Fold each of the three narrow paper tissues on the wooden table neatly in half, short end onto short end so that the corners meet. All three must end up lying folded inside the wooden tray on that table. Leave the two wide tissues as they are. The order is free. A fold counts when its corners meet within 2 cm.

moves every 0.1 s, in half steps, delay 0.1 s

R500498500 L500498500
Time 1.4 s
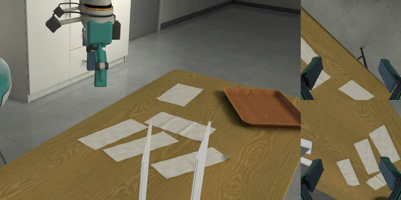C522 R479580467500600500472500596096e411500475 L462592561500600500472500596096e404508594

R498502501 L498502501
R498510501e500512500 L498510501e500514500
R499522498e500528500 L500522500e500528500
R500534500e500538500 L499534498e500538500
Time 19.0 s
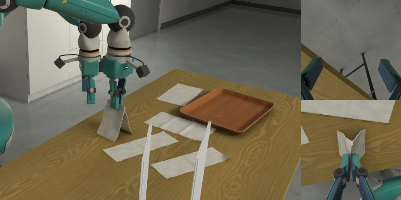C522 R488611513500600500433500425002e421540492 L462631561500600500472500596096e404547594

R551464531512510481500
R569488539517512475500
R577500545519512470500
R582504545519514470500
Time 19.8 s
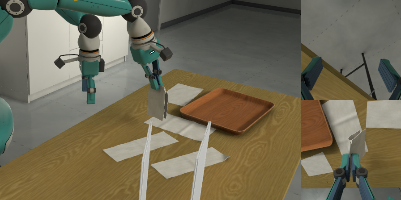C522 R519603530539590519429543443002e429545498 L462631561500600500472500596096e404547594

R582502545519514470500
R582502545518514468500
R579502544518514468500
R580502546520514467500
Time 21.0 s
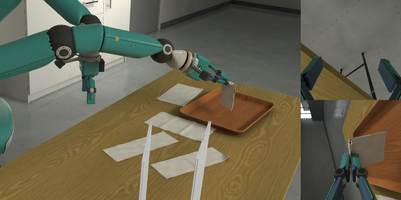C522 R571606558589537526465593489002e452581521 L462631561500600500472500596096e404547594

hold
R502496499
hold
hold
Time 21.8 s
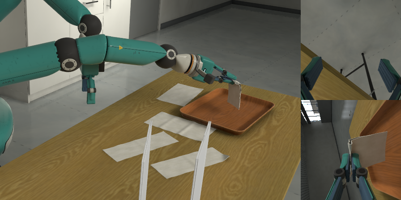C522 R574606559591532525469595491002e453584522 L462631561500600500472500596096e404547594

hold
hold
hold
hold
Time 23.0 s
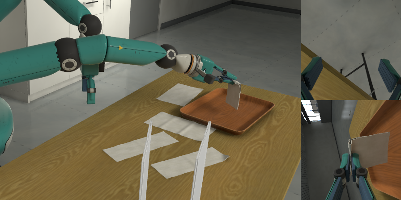C522 R574606559591532525469595491002e453584522 L462631561500600500472500596096e404547594

R495536498499500503500
R485546495498500511500
R471548491494502519500
R457542486492502526500
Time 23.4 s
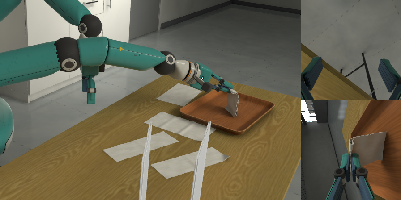C522 R572614559589538525464593490002e453583521 L463631561500600500472500596096e404547594

R449540486490500533500
R446540485489500536500
R447540487491498535500
R454532489492498531500
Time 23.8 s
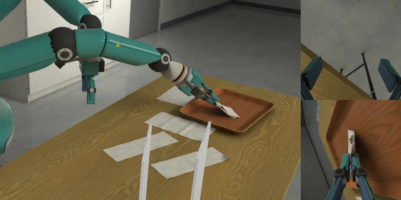C522 R561624556578560521442580484002e450576518 L462631561500600500472500596096e404547594

R465524491493500524500
R482512496
R493502498499500504500
hold
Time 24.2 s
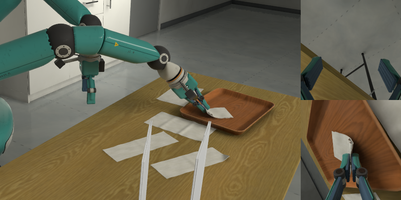C522 R555629554568570519432571481002e450574517 L462631561500600500472500596096e404547594

hold
R500496500500500500513
hold
hold
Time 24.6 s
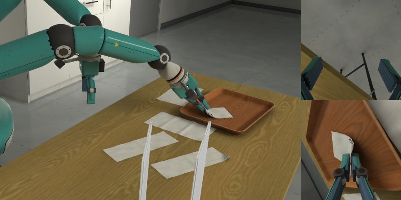C522 R555629554568571519432571481010e450574517 L462631561500600500472500596096e404547594

hold
hold
hold
R486480496
R473464490
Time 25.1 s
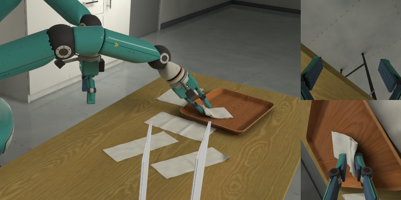C522 R555629554568571519432570481015e450574517 L462631561500600500472500596096e404547594

R459452480499498503500
R453454470496496506503
R450468454492492513500
R449486440487488524505
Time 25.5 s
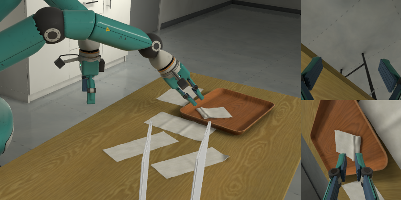C522 R546620549566573519430568478018e444562512 L462631561500600500472500596096e404547594

R448496431487486528500
R447500428487486528503
R446500426487484528500
R446500426485484529500
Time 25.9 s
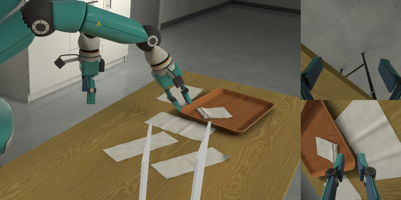C522 R533619532545588516421548463024e439555501 L462631561500600500472500596096e404547594

R446498426485486529500
R446498426487486528504
R448498425487486528500
R446500426485484529503
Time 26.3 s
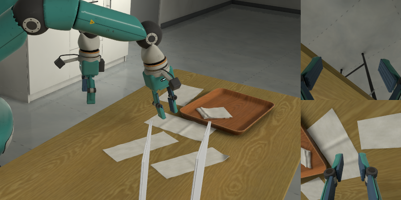C522 R522619517527596511418529451028e437553497 L462631561500600500472500596096e404547594

R446498426485484529500
R449498427487486528500
R456498437489488523500
R466498453490490519500
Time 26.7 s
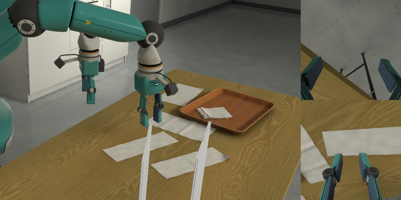C522 R510619500505600503421506440031e436553491 L462631561500600500472500596096e404547594

R480498473
hold
hold
hold
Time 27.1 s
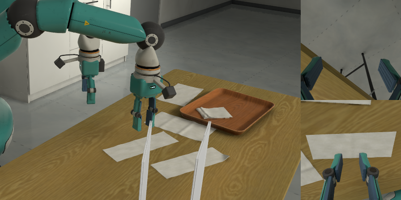C522 R508619497500600500422500438031e436554490 L462631561500600500472500596096e404547594

R500522500
R500548500
R500554500
R500544500
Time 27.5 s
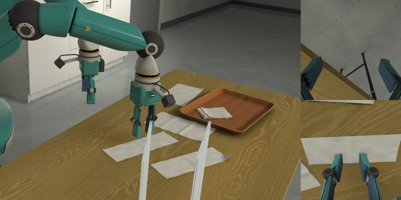C522 R508627497500600500422500438031e437555490 L462631561500600500472500596096e404547594

R499530498500500500500
R499518498500500500491
R500508500
R498502501500500500490
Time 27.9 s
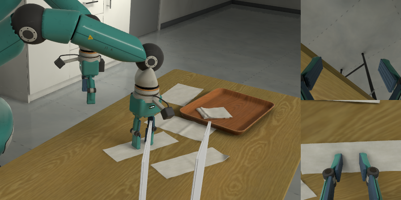C522 R508633497500600500422500438030e438557489 L462631561500600500472500596096e404547594

hold
R500502500500500500490
R500502500500500500490
R500502500500500500492
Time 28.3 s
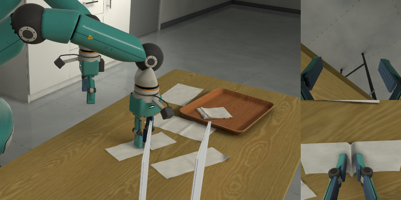C522 R508633497500600500422500438012e438557489 L462631561500600500472500596096e404547594

R498502501500500500494
R498500501
R500498500
R500496500
R498494501
R498492501
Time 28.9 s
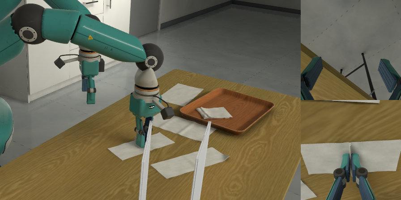C522 R508633497500600500422500438002e438557489 L462631561500600500472500596096e404547594

hold
hold
R500496500
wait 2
R500472500
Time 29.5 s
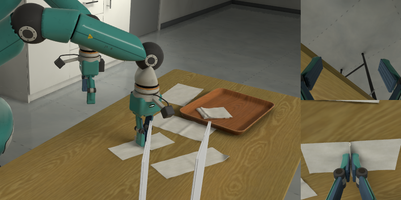C522 R508632497500600500422500438002e438557489 L462631561500600500472500596096e404547594

R500444500
R498420501
R500408500
R503402503
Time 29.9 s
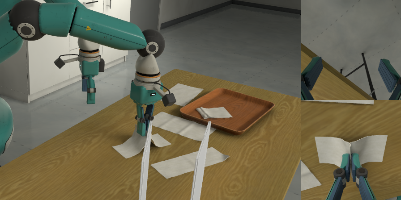C522 R508619497500600500422500438002e436554491 L462631561500600500472500596096e404547594

R506408506
R521434518505504490500
R536464530510508480500
R549484538512510473500
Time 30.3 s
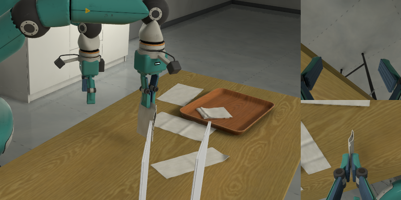C522 R510603499504600501421504439002e437554494 L462631561500600500472500596096e404547594

R556496544513510470500
R559504547514512467500
R561504546514512467500
R561502546514512467500
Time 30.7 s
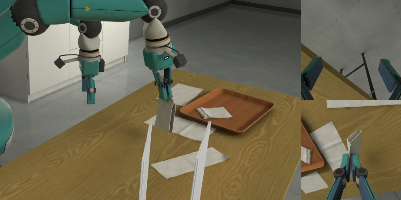C522 R522602508526596509420526447002e436553495 L462631561500600500472500596096e404547594

R559504547514512467500
R559504547514510467500
R558504545513510466500
R560504544515512465500
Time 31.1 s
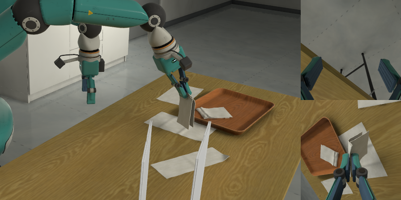C522 R538603520551584516426553459002e437553498 L462631561500600500472500596096e404547594

R561504546516512467500
R559504547514512467500
R558504545514512467500
R558502545514512467500
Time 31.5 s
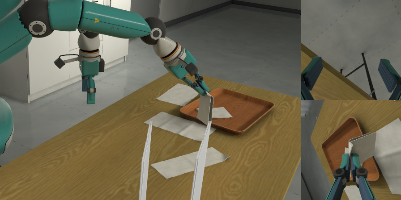C522 R550604528569570518436571470002e440556500 L462631561500600500472500596096e404547594

R558502545514510467500
R551502541513508470500
R544502535510508473500
R542500534510508475500
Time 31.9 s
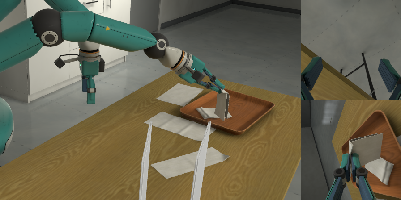C522 R562605538585550518453586482002e445563506 L462631561500600500472500596096e404547594

R542500534511508477500
R544500533511508477500
R543498531509508478500
R539498531509508478500
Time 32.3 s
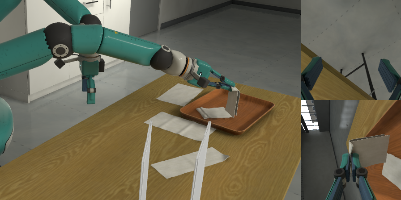C522 R571606545593533515468594491002e450574513 L462631561500600500472500596096e404547594

R529498522507506483500
R514498510
R503496501501502497500
R500494500501500497500
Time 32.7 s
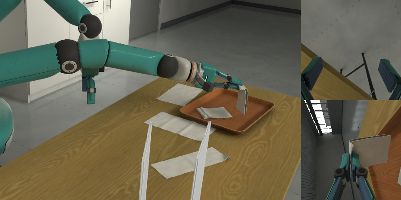C522 R578607550597522513478598497002e453585520 L463631561500600500472500596096e404547594

hold
hold
hold
hold
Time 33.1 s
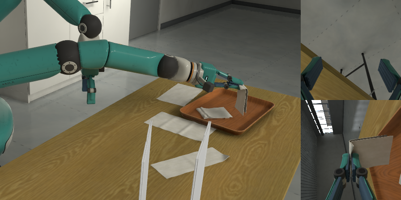C522 R578606550597521513479598497002e453585520 L462631561500600500472500596096e404547594

hold
hold
hold
hold
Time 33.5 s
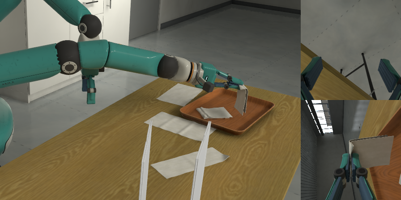C522 R578606550597521513479598497002e453585520 L462631561500600500472500596096e404547594

hold
hold
hold
hold
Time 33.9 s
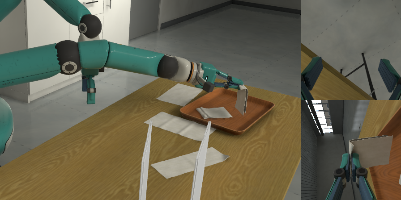C522 R578606550597521513479598497002e453585520 L462631561500600500472500596096e404547594

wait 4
R498516501
R496536499501500502500
R484546497500500511500
R468544494497500520500
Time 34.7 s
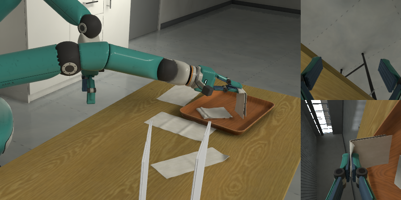C522 R577611550597522513479598497002e454586520 L462631561500600500472500596096e404547594

R455538493495502527500
R449536493495502534500
R446538491496500536500
R446538491495498534500
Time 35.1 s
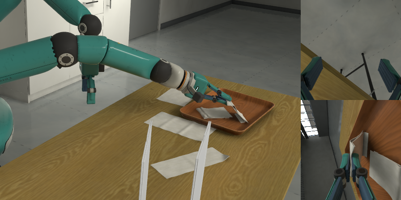C522 R569620548591540511460591495002e451578517 L462631561500600500472500596096e404547594

R452532496495498529500
R463522498497500522500
R478510499
R491502499499500504500
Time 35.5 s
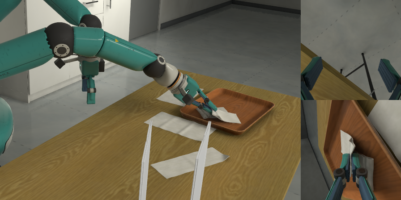C522 R559628547580559510442581492002e449572515 L462631561500600500472500596096e404547594

hold
hold
R500496500
hold
